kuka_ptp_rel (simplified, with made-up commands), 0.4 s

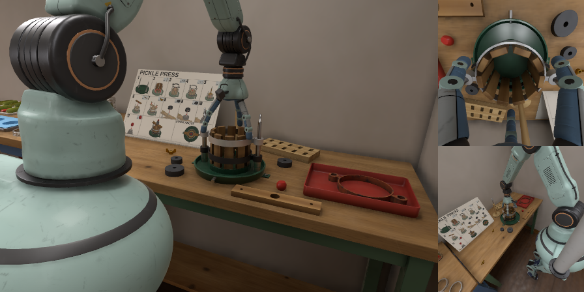R joints 8 28 110 1 37 -71, 460 -68 134, 0 0 -100, 48 88 0, 142, tips 0 -82 147, 71 40 147, -71 41 147. Torso joints 315. Base. Camera -321 -384 366, 86 39 -32, 42 -91 2

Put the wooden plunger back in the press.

PTP_REL {A1 0.01, A2 -4.51, A3 -1.35, A4 -0.14, A5 5.87, A6 0.18}
GRIP(122.6)
SET_thumb({thumb_x 0.0, thumb_y 13.3, thumb_z -0.3})
SET_index({index_x -12.5, index_y -6.3, index_z -0.3})
SET_middle({middle_x 11.5, middle_y -7.3, middle_z -0.3})
